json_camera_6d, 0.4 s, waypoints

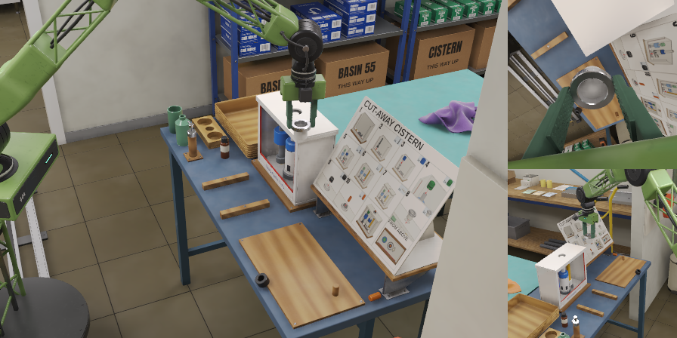R 127 -118 1642, 0 83 55, 99 -7 11, 52. Base. Camera 1908, 0 -83 -56
{"arm": {"position": [0.127, -0.118, 1.642], "rotation": [-0.131, -0.550, 0.825, 0.991, -0.071, 0.110], "gripper": 0.052}, "base": [0.000, 0.000, 0.000]}

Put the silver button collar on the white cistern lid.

{"arm": {"position": [0.125, -0.193, 1.725], "rotation": [-0.568, -0.456, 0.686, 0.823, -0.314, 0.472], "gripper": 0.042}, "base": [0.000, 0.000, 0.000]}
